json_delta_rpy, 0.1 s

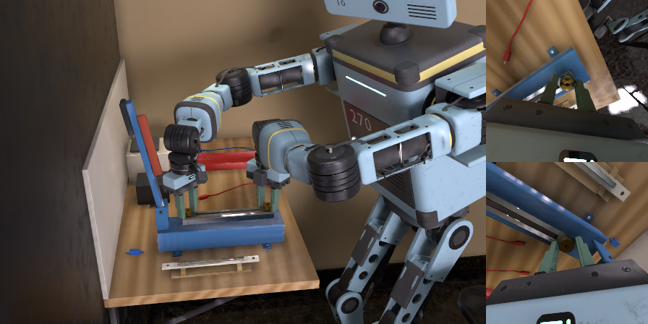R 576 -127 100, -1 0 -100, 88 47 -1, 33. L 367 -71 101, 0 0 -100, -48 88 0, 33. Base. Camera 875 1023 811, -33 -84 -44, -93 38 -1

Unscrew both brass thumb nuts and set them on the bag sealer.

{"right": {"position": {"x": -0.7, "y": -0.3, "z": -0.4}, "rotation": {"roll": 0.2, "pitch": -0.3, "yaw": 9.2}, "grip": 0.00}, "left": {"position": {"x": 0.4, "y": -0.3, "z": 0.8}, "rotation": {"roll": 0.0, "pitch": 0.0, "yaw": 9.0}, "grip": 0.00}}
